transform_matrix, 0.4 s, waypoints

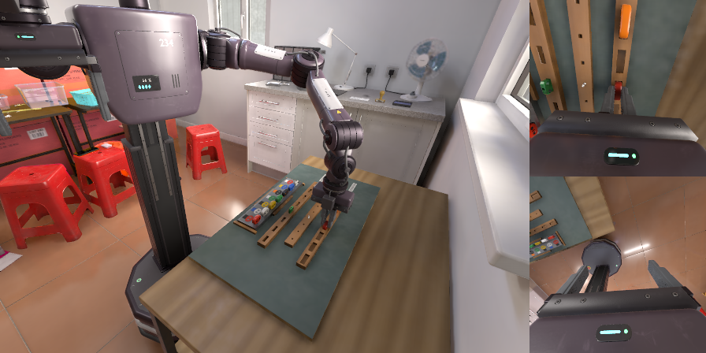R 373 -239 420, 0 0 -100, 0 -100 0, 110. L 550 294 43, 0 0 -100, 97 26 0, 11. Base. Camera 841 -242 536, -64 58 -50, 66 75 3
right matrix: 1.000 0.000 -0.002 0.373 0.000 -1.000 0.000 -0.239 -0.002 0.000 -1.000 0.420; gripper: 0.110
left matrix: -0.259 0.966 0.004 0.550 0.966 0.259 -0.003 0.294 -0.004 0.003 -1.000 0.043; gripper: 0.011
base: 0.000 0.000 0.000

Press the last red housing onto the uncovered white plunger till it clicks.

right matrix: 1.000 0.000 -0.001 0.373 0.000 -1.000 0.001 -0.239 -0.001 -0.001 -1.000 0.420
left matrix: -0.262 0.965 0.004 0.544 0.965 0.262 -0.004 0.296 -0.005 0.003 -1.000 0.070; gripper: 0.000
base: 0.000 0.001 0.000
